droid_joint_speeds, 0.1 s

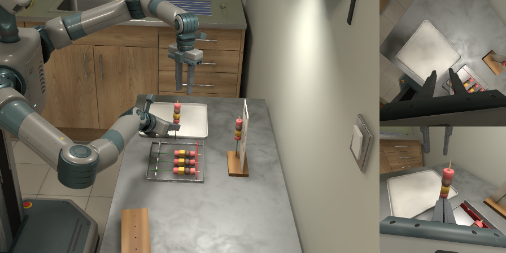R joints 81 45 -93 122 -142 34 50, 639 -27 73, 53 69 -49, 78 -63 -3, 2. L joints 110 18 -98 79 109 -92 113, 666 63 188, 0 -1 -100, 80 -60 0, 40. Torso joints 577. Base. Camera 695 -1573 1005, 0 86 -51, 100 2 3

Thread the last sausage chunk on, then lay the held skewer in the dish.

[0.60, -0.31, -0.10, -0.25, 1.35, 0.72, 0.04, 1.00, 0.04, 0.35, 0.04, 0.10, -0.03, -0.13, -0.22, 0.69, 0.000, 0.000, 0.000, 0.00]
